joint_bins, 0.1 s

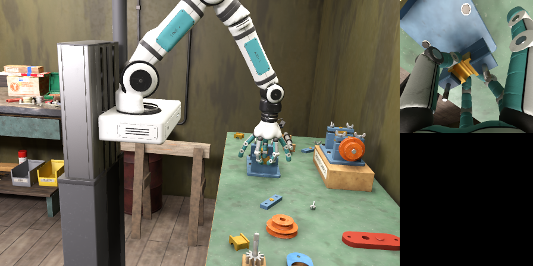R joints -20 32 117 3 31 108, 492 166 62, -1 2 -100, 0 -100 -2, 33, tips 0 -25 147, 89 -29 145, 14 20 146, -14 20 146, -89 -29 145. Torso joints 755. Base. Camera 383 -1161 528, -10 96 -28, 99 11 4

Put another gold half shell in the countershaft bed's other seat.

128 128 128 128 128 128 29 128 128 128 128 128 128 129 128 128 127 128 128 128 128 128 128 128 128 128
